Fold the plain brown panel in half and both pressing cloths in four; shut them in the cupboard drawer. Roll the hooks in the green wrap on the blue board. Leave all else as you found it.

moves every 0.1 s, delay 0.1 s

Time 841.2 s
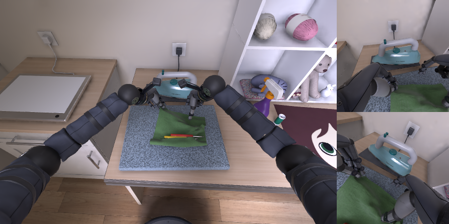C550 R522634366477596482504519598083t515497624i524595626m506597625r490540566l479539560e584599290 L492632371554584498509491401000t515458625i522449626m503452625r487453622l472451609e412600289 E500550

R492500505498501502500t500505500i500496500m500495500 Lt502485495
R492500505497500502500t500504500i500496500m500495500 L500499499
R492500505497500502500t500504500i500496500m500495500 L499498499500501499500
R492501505498501502500t500504500i500496500m500495500 L499498499
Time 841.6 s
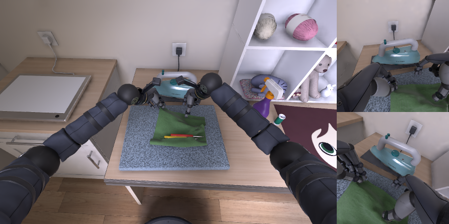C550 R518635368474594479503523597071t515503624i524590626m506590625r490540567l479539560e580599292 L492631370554584498509491401000t514457625i521448626m503451626r487453622l472451609e411600289 E500550

R491502504498501502500t500504500i500496500m500495500 L500498498
R490502504498501502500t500504500i500496500m500495500 L500497498
R491502505498500502500t500504500i500496500m500495500 L500497498
R491503505497500502500t500504500i500495500m500495500 L500498498
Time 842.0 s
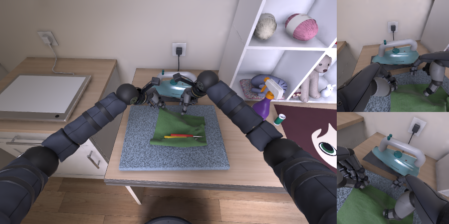C550 R515635370471593476504526596061t515508624i523585626m506584625r490540567l479539560e576598294 L492630369555583497508491401000t514457625i521448626m503451626r487453622l472451609e411600289 E500550

R491503504497501502500t500504500i500495500m500495500 L500498498500501499500
R491503504497501502500t500504500i500495500m500495500 L499498499
R491503504498501502500t500504500i500495500m500495500 L499498499
R491502504498500502500t500509500i500495500m500495500 L500498498
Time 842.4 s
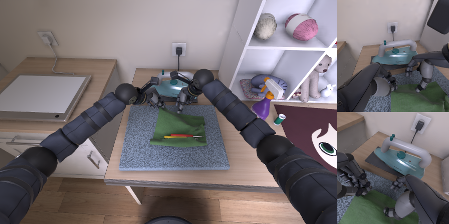C550 R511637372467590472504531595050t515513624i523579626m506578626r490540567l479539560e572597296 L491629369556583497507491401000t514457625i521448626m503451626r487453622l472451609e410600288 E500550

R491502505497500502500t500504500i500495500m500495500 L500498498
R492503504t500504500i500495500m500496500 L500498499500501499500
R493505502499501501500t500504500i500496500m500497500
R495506501499501500500i500496500m500497500
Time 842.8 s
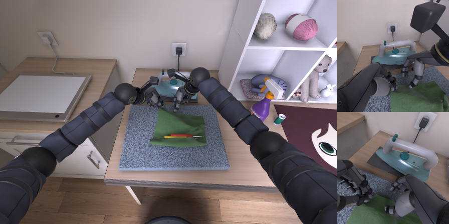C550 R507638374465588469503534594037t515519625i523572626m506571626r490540567l479539560e567596298 L491628368556583496507491401000t514457625i521448626m503451626r487453622l472451609e410600288 E500550

R496506500498500500500t500505500
R497505500t500505500i500497500m500497500
R497506500499500500500t500504499i500497499m500498499r500500499
R496506500t499502500i500498500m500498500
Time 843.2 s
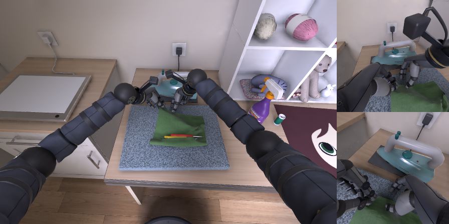C550 R505640374465588467503536593028t516524625i523568626m506568626r490540567l479539560e565596298 L491628368556582496506491401000t514457625i521448626m503451626r487453622l472451609e409600288 E500550

R496506500499500500500t500502500i500499500m500499500
R497505500t500506499i500497500m500497499r500500499l500500499
Rt500501500i500499500m500499500r500500501l500499500
Rt500504499i500497499m500497499r500500499l500500499
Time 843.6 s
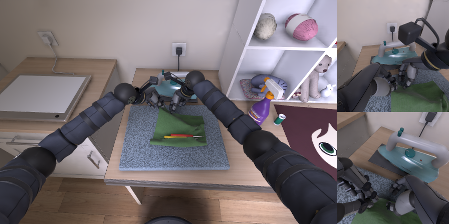C550 R503643374465587466503537593022t515528624i523565625m506566625r490540566l479539559e563596299 L491628368556582496506491401000t514457625i521448626m503451626r487453622l472451609e409600288 E500550

Rt500498500i500501500m500500501r500500501l500500501
R500500500
Rm500502501
R498500500499499500500t500499501
R497500499498498500500
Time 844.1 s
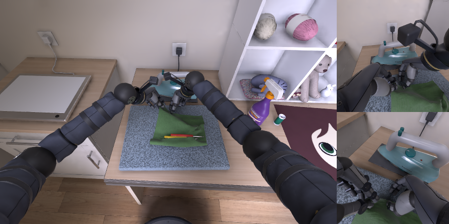C550 R503643374465587466503537593022t515528624i523565625m506565626r490540566l478539560e563596299 L491628368556582496506491401000t514457625i521448626m503451626r487453622l472451609e409600288 E500550

R496500498497497500500
R495501498497497500500i500501500
R495501498497497500500t500499500
R496501498497497500500
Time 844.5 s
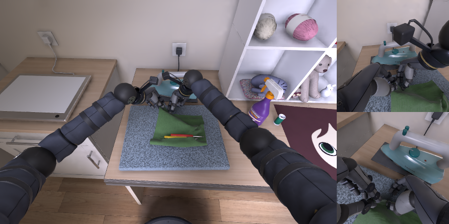C550 R501643373466586461499541591023t515528625i523566625m506566626r490540566l478539560e560595300 L491628368556582496506491401000t514457625i521448626m503451626r487453622l472451609e409600288 E500550

R497500497497497500500
R498500496t500500499
R500500495t500501500
R500500494
